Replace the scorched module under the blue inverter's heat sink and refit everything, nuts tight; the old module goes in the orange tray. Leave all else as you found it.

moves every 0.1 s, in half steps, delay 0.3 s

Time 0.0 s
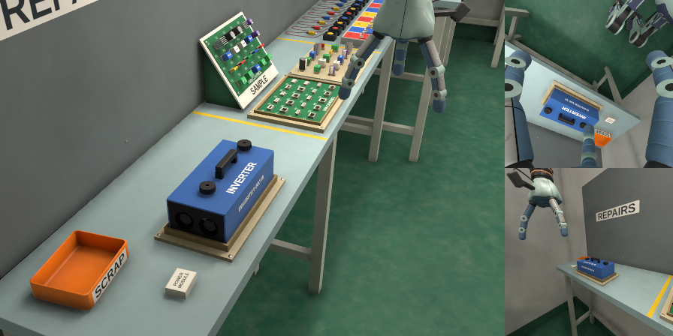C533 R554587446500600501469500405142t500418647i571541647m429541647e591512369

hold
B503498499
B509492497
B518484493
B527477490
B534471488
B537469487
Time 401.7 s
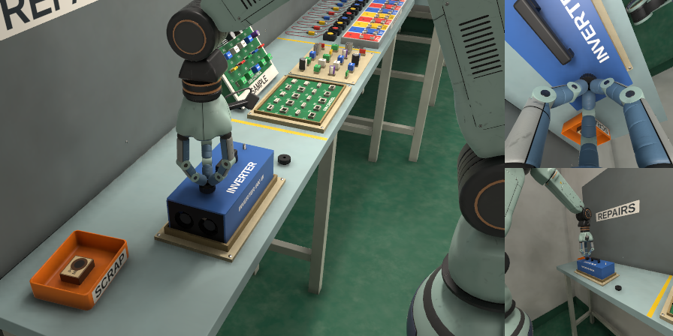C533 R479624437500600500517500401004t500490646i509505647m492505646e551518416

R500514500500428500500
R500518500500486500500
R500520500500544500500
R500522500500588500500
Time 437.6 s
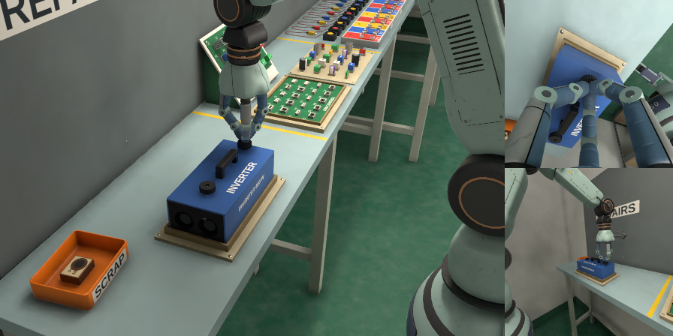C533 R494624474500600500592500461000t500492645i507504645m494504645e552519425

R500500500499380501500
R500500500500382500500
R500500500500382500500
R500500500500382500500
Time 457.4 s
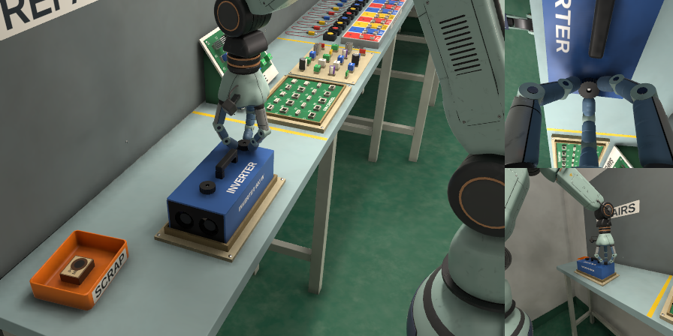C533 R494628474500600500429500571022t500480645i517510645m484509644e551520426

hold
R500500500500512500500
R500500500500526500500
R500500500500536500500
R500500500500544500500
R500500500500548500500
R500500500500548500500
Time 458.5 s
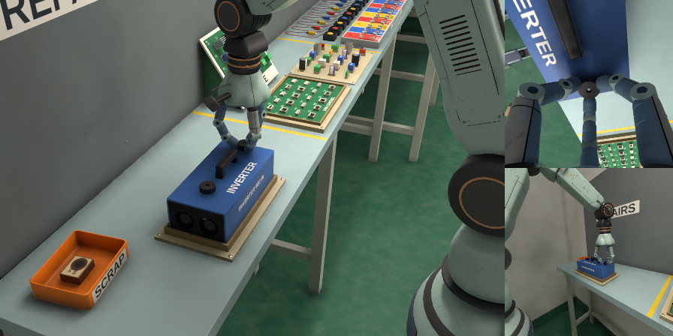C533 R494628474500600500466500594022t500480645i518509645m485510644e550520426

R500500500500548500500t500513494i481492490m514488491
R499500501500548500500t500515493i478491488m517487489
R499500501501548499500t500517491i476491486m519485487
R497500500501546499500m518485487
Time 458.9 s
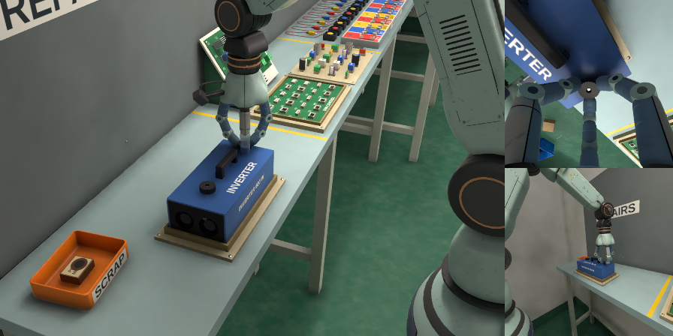C533 R494628473500600500502500600022t500481645i518509645m486510644e550520426

R497500500500536500500i475492486
R499498501501524501500m517484487
R499498501501518501500
R499500501500516500500
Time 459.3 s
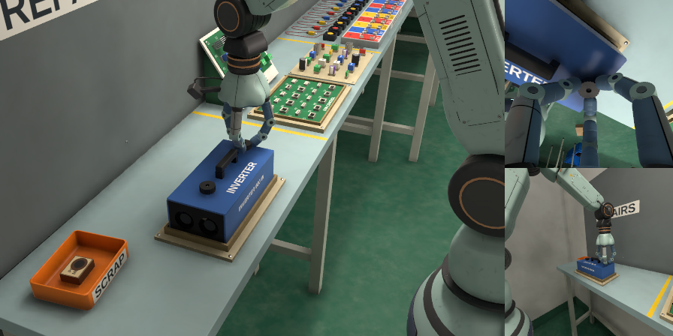C533 R494628473501600500536500593021t500481645i518507645m487510644e550520426

R499500501500516500500i474494486m516482487
R499498501500516500500
R499498501500516500500
R499500501500518500500
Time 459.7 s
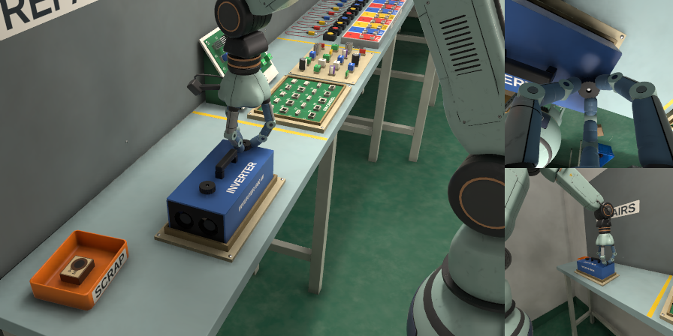C533 R494628473500600500550500587021t500481645i518507645m487511644e550520426

R499500501500518500500i473496486m515481487
R500500500500496500500
hold
hold
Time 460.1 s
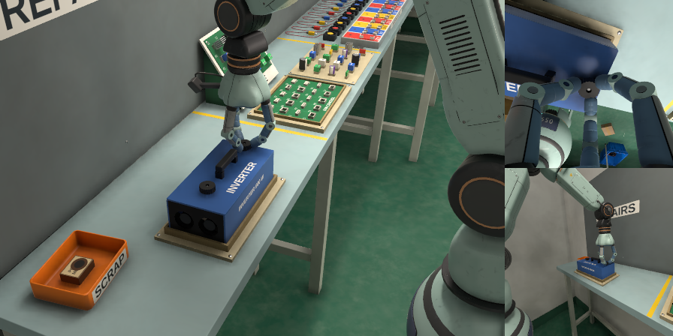C533 R494628473500600500560500580021t500481645i518507645m487511644e550520426

R500500500500502500500t501516492m515480487
hold
Rt501513494i481493490m514488491
Rt500504498i493499497m504495497
Rt500499500i501501500m499501500
Rt500497500i502502500m497501500
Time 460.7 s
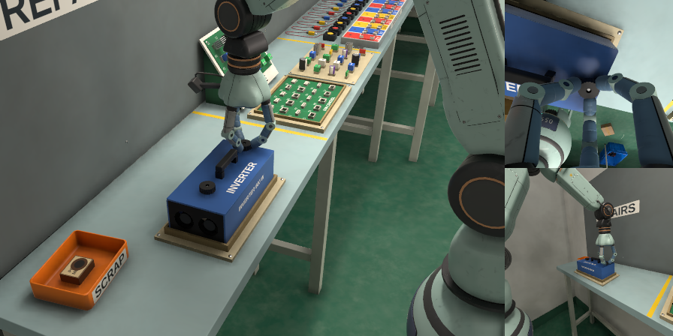C533 R494628473500600500558500581022t500480645i518507645m486511644e551520426

Rt500497500i502502500
Rm498500500
hold
Ri501501500m498501500
Rt500498501i502502501m496501501
R500498500t500497501i502503501m495501501
R500492500i502503501
R500478500t500498501m497501501
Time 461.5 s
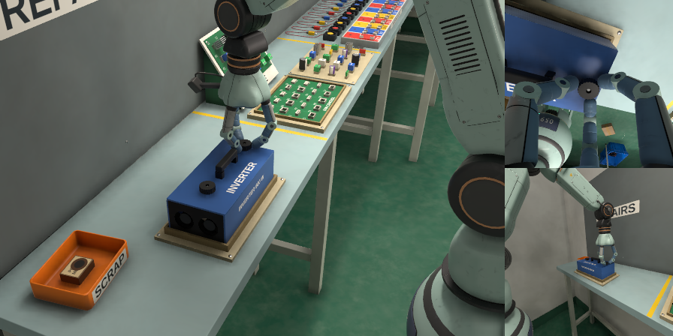C533 R494628473500600500559500581029t500477645i521510645m483512645e550520426

R500462500500498500500
R503440497500488500500
R505424494500472500500t500493500i506504501m494503501
R511428485500440500500t500489500i510506501m490506501
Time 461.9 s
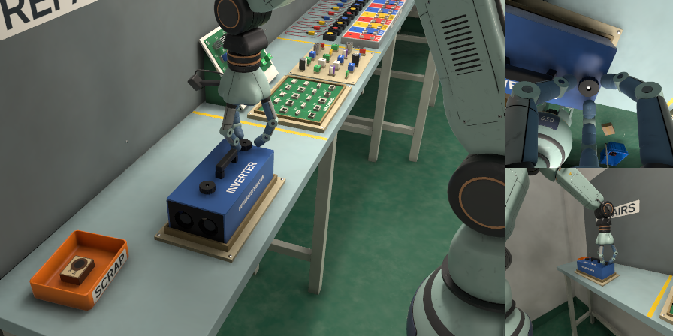C533 R494626473500600500559500581036t500474646i523512646m478513646e551520425

R516442477500412500500
R518460474499402499500t500494500
R521470473499398499500
R520476475497398500500
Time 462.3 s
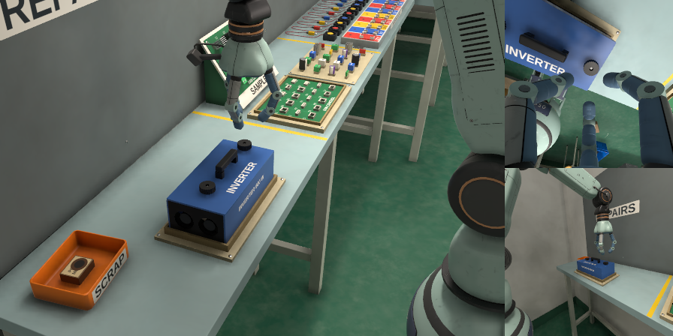C533 R496612472500600500537500593047t500468647i527515647m474516647e557517420

R520478472497398500500
R518480474500398500500
R518480474500398500500
R518480474499402499500
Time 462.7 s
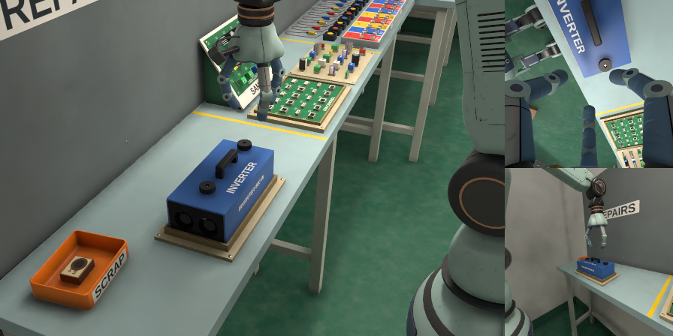C533 R500604466500600500464500593059t500462647i533519647m468519647e564514415

R517482478499410499500
R513486482499430501500
R508492488500452500500
R504496496499476499500
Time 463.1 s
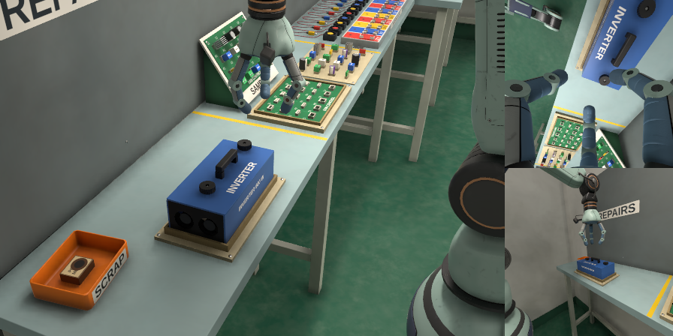C533 R504600460500600500410500543059t500462647i533519647m468519647e570512410

hold
R500500500
hold
hold
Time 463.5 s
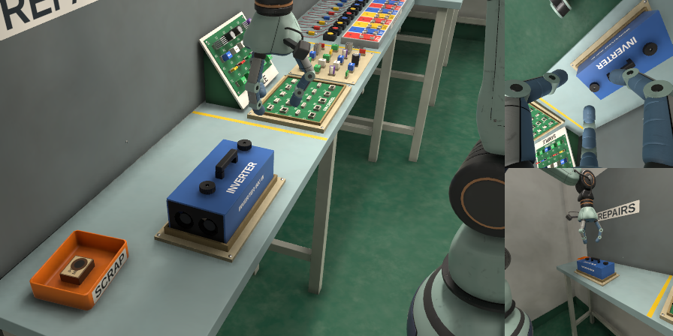C533 R506598457500600500400500505059t500462647i533519647m468519647e573512408

hold
hold
hold
hold
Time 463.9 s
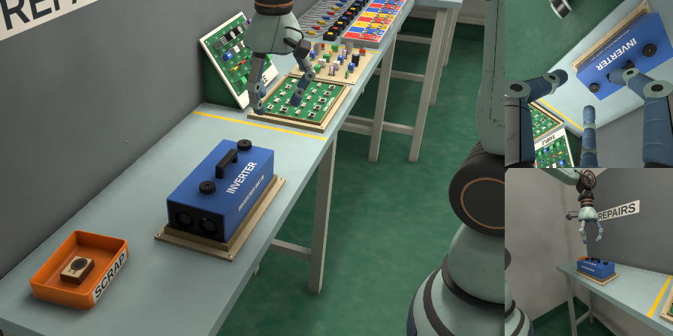C533 R506598457500600499400500505059t500462647i533519647m468519647e573512408

hold
hold
hold
hold
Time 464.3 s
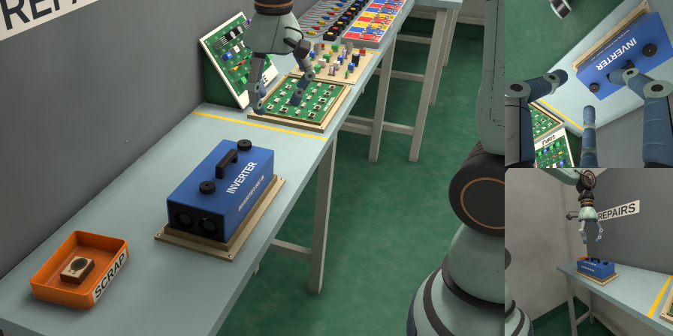C533 R506598457500600499400500505059t500462647i533519647m468519647e573512408

done
